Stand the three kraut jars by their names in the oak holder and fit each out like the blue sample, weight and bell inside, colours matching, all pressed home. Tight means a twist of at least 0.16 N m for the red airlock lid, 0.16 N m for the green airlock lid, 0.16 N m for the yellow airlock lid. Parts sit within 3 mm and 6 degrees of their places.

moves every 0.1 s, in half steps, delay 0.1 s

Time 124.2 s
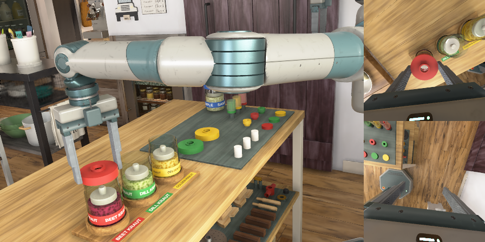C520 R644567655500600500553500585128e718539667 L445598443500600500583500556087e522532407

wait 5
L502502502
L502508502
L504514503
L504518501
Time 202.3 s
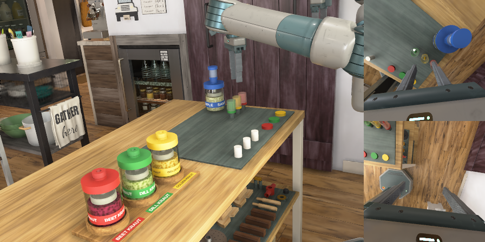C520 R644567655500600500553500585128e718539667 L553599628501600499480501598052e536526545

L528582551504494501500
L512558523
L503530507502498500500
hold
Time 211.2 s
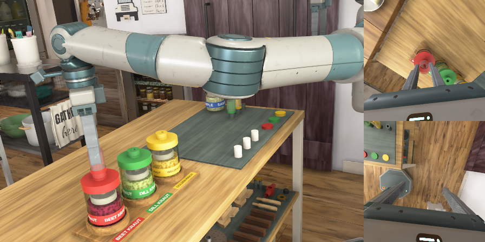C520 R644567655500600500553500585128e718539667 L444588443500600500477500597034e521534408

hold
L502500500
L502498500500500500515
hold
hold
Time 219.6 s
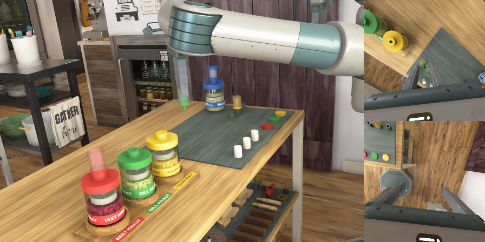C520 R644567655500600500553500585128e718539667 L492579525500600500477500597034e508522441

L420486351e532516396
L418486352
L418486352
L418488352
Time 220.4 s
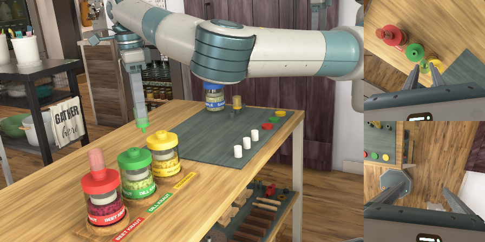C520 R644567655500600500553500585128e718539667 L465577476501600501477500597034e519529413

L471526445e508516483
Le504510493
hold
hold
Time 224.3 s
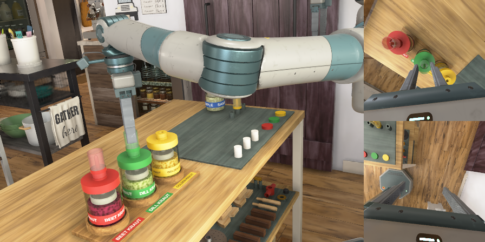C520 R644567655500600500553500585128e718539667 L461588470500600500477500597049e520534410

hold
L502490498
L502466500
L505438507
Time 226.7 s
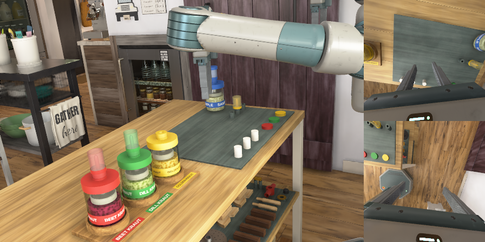C520 R644567655500600500553500585128e718539667 L519594572500600499528501596052e506525488

L578534635502522500500
L578534635502522500500
L580534635502520500500
L580534635502520500500
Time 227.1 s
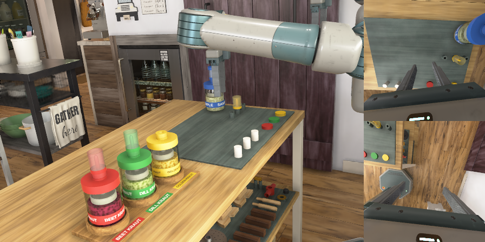C520 R644567655500600500553500585128e718539667 L533600595500600499540501591052e513529513

L579536633502520500500
L576536628502520500500
L565540609502518500500
L550540584504514501500
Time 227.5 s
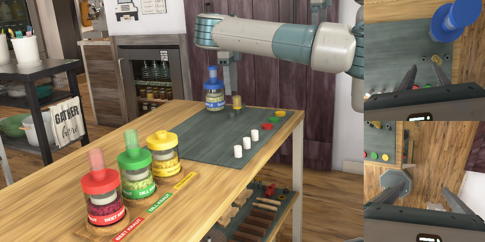C520 R644567655500600500553500585128e718539667 L546607617500600499551501586052e525534535

L529528549
hold
L501502504502502500500
hold
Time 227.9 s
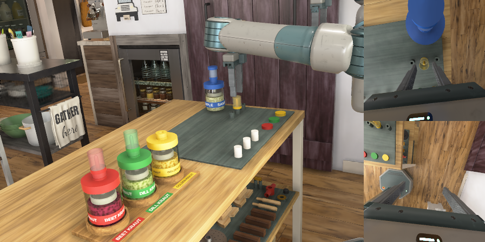C520 R644567655500600500553500585128e717539667 L549611624500600500554500584052e530537541

hold
hold
L501520496
L501538496
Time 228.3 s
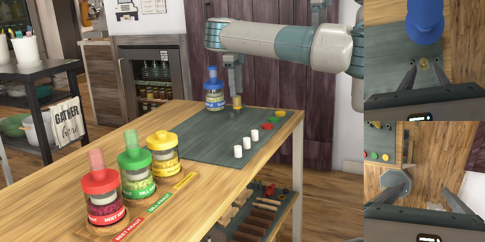C520 R644567655500600500553500585128e718539667 L549611624500600500554500584052e530538541

L499544494
L499532496
L499518496
L500508498500500500472
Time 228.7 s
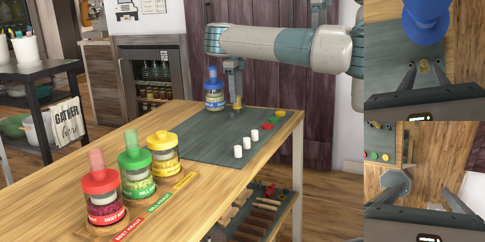C520 R644567655500600500553500585128e718539667 L549618624500600500554500584052e530542541

hold
hold
hold
L501492496
L501466496
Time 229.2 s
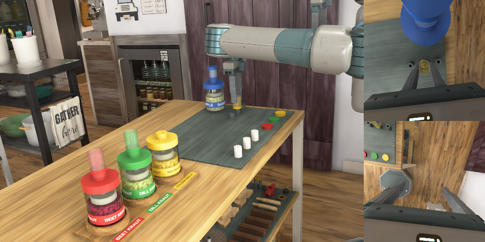C520 R644567655500600500553500585128e718539667 L549618624500600500554500584034e530542541

L499434494e501456494
L493394482
L485368466
L470364439
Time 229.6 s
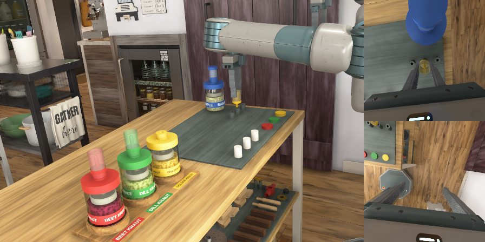C520 R644567655500600500553500585128e718539667 L548607622500600500554500584034e528532538

L455378413
L439408387
L429436369
L425460358
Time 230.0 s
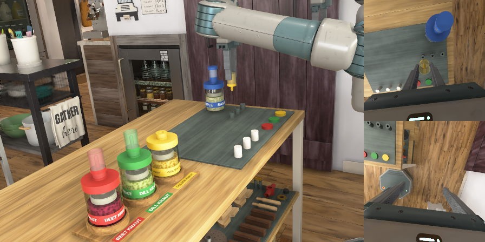C520 R644567655500600500553500585128e718539667 L540588608500600501554500584034e519522522

L422474353
L422482351e446494358
L420484351e454496356
L420486351e462500355
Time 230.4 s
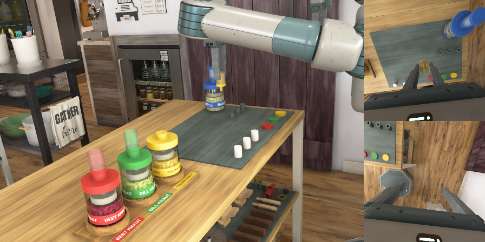C520 R644567655500600500553500585128e718539667 L527583584500600501554500584034e509520497

L420486351e471506355
L422486353e479508353
L422484353e489510357
L422484353e496512360
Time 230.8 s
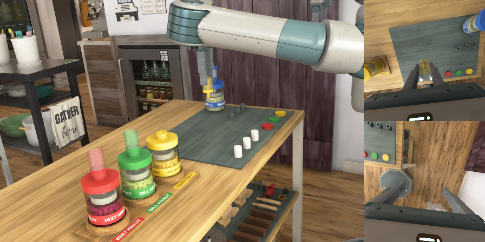C520 R644567655500600500553500585128e718539667 L514581560500600501554499584034e505521472

L422484353e504514362
L422486353e511516367
L422486353e518516373
L422486353e523518378
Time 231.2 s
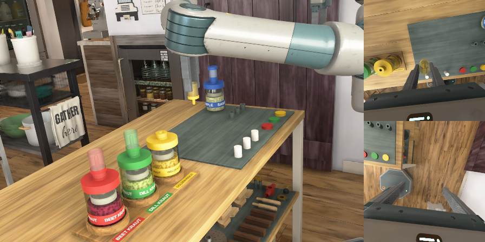C520 R644567655500600500553500585128e718539667 L500578535500600501554499584034e506524448

L420486353e528518385
L422490353e530522392
L423500358e533524401
L437516381
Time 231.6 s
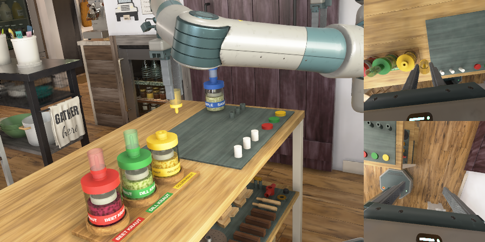C520 R644567655500600500553500585128e718539667 L487576511500600501554499584034e511527428

L453528409
L472526445
hold
hold
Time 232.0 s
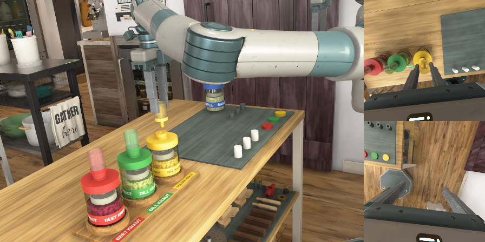C520 R644567655500600500553500585128e718539667 L479580496500600500554500584034e514531421

hold
hold
hold
L500504498
L500510500
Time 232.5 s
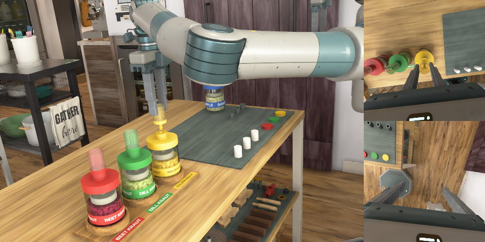C520 R644567655500600500553500585128e718539667 L478581496500600500554500584034e514531420

L500520500
L500526498
L502530498
L502530498
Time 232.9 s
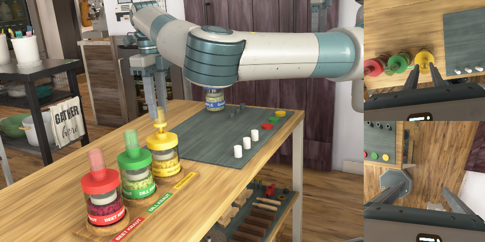C520 R644567655500600500553500585128e718539667 L478584496500600500554500584034e514533420

L500530498
L501530496
L501528496
L499530496
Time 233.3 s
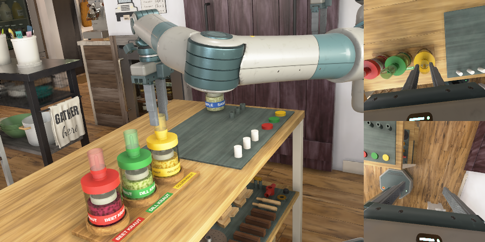C520 R644567655500600500553500585128e718539667 L478588496500600500554500584034e514534419

L499534496
hold
hold
hold
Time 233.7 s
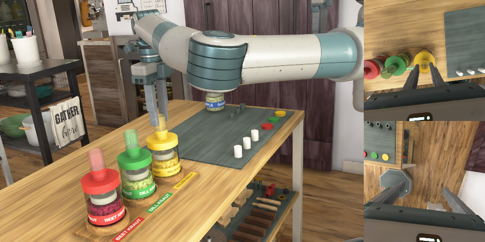C520 R644567655500600500553500585128e718539667 L478588496500600500554500584034e514534420

L499520496
L500508498
L500506498
hold
hold
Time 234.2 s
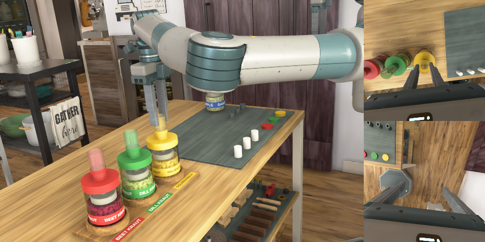C520 R644567655500600500553500585128e718539667 L478588496500600500554500584034e514534420

hold
hold
hold
L502502498
L502498498500500500516
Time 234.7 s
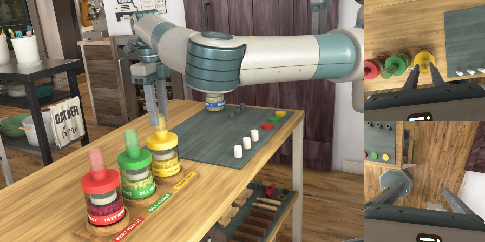C520 R644567655500600500553500585128e718539667 L478588496500600500554500584034e514534420

hold
hold
hold
L502492498
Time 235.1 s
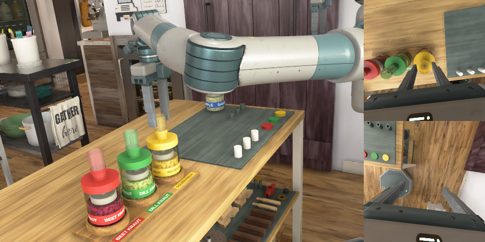C520 R644567655500600500553500585128e718539667 L478588496500600500554500584050e514534420

L502468498
L506436501e500470508
L527402510500496500500e501454513
L551392521500490500490
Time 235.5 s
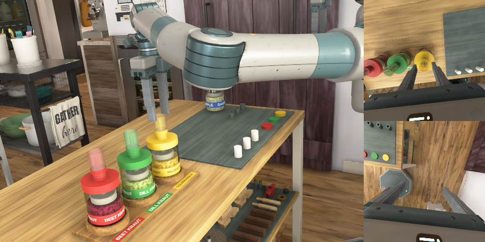C520 R644567655500600500553500585128e718539667 L479580496500600500554500584050e514530421

L585434534500484500500
L609494545500480500500
L619556549500476500500
L617590549500474498500
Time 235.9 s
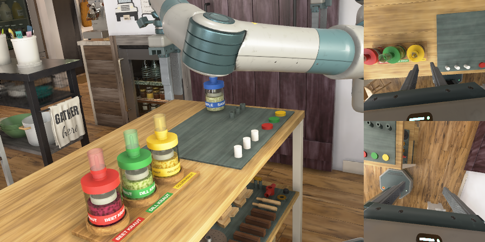C520 R644567655500600500553500585128e718539667 L495574503499600500544501590040e514527423

L612612543500474498500e486528518
L608620543500474498500e483530525
L604624542502474498500e481532535
L604624542502476498500
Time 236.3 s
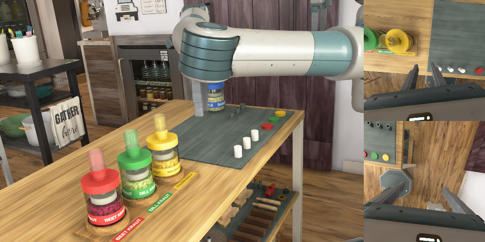C520 R644567655500600500553500585128e718539667 L513594511499600499530501595040e511532427

L604622542502476498500
L600618539502476498500
L589604535502478498500
L572582527502484498500
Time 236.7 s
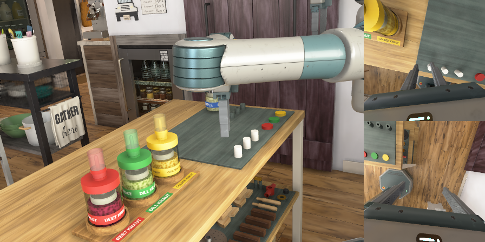C520 R644567655500600500553500585128e718539667 L529614518499600499516501599040e507540437

L546550516502490498500
L523524507
hold
hold
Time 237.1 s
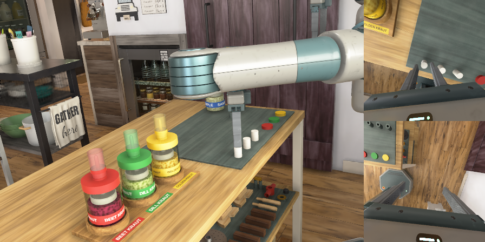C520 R644567655500600500553500585128e718539667 L535621520499600500512500599040e505544441

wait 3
L498500498
L499500496
hold
hold
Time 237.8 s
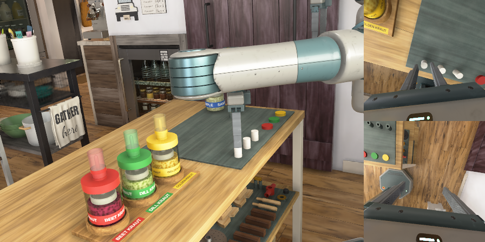C520 R644567655500600500553500585128e718539667 L535621520500600500512500599040e505544441

hold
L500508498
L500518498e499506504
L500520498e499504504
L500516498500500500500e499504504
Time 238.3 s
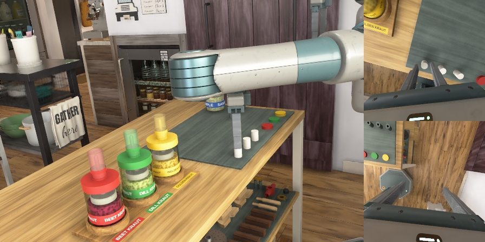C520 R644567655500600500553500585128e718539667 L535623520500600500512500599040e505544441

hold
L500504498500500500474
L500500498
hold
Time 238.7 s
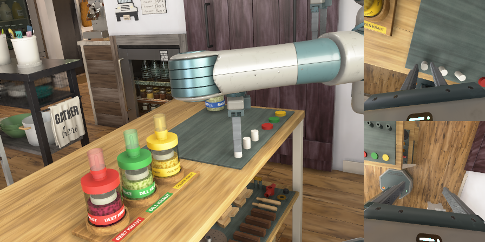C520 R644567655500600500553500585128e717540667 L535624520500600500512500599023e505545441

hold
L500494498
L501470496
L497440493
L487402485
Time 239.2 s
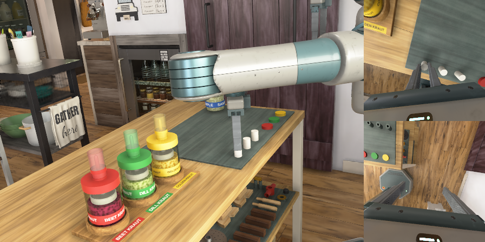C520 R644567655500600500553500585128e717540667 L535622520500600500512500599023e505543440

L474376476
L457366462e525434446
L443370449e531444429
L428384434e537460420
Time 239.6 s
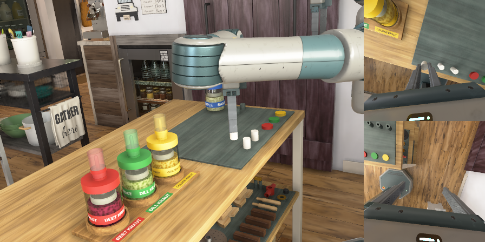C520 R644567655500600500553500585128e718539667 L530602516500600500512500599023e509532431

L416398423e539478418
L403414415e541488421
L396428409e540498426
L391442404e536506436
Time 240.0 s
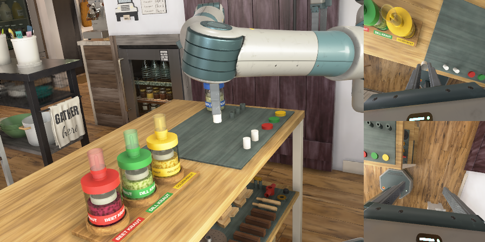C520 R644567655500600500553500585128e718539667 L515585503500600501512499599023e516530417

L388452401e532510445
L386460399e528510455
L384466399e524508462
L382470398
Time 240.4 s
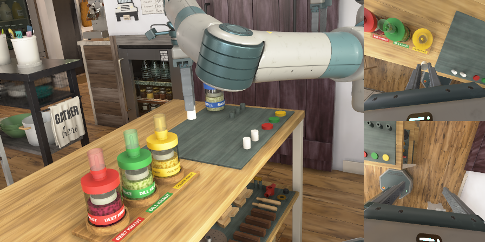C520 R644567655500600500553500585128e718539667 L496577487501600501512499599023e522531408

L382472398
L382472398
L382474398
L382476398
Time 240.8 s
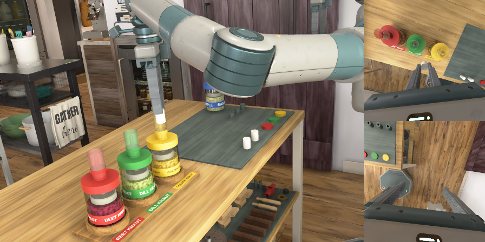C520 R644567655500600500553500585128e718539667 L476572470501600501512499599023e524532405

L382482398e488486520
L382490398
L386500401
L407518417
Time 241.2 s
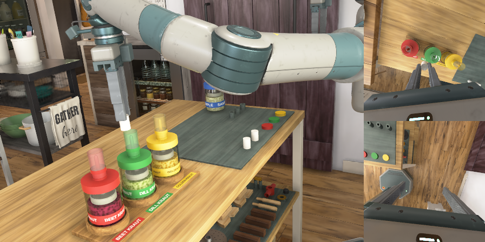C520 R644567655500600500553500585128e718539667 L456569453502600502512498599023e521530409

L431534439
L460530465
L480518486
hold
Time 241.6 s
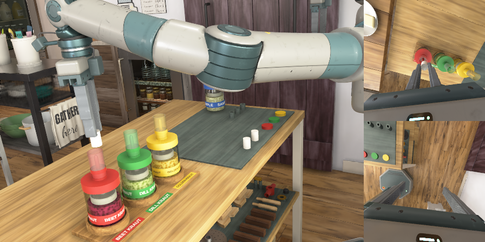C520 R644567655500600500553500585128e718539667 L445574443501600501512499599023e520531411

hold
hold
hold
hold
hold
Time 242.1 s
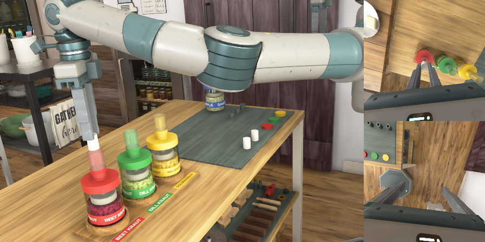C520 R644567655500600500553500585128e718539667 L444574443500600500512500599023e520531411

L504496501
hold
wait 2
L502504498
L502510498
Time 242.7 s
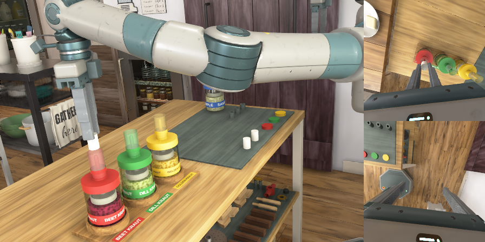C520 R644567655500600500553500585128e718539667 L445574443500600500512500599023e520531411

L502524498
L502536498
L502540498
L502534498
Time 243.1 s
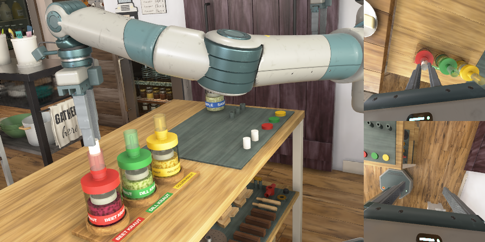C520 R644567655500600500553500585128e718539667 L445579443500600500512500599023e520534410

L502522500
L504510501
hold
L502500498500500500510
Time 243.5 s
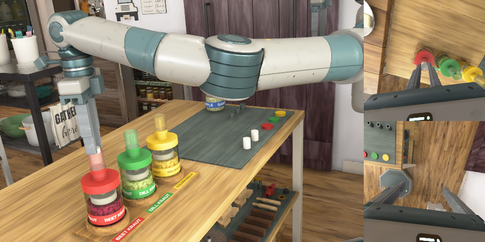C520 R644567655500600500553500585128e718539667 L445583443500600500512500599023e520535409

hold
L502498498
L502496500
hold
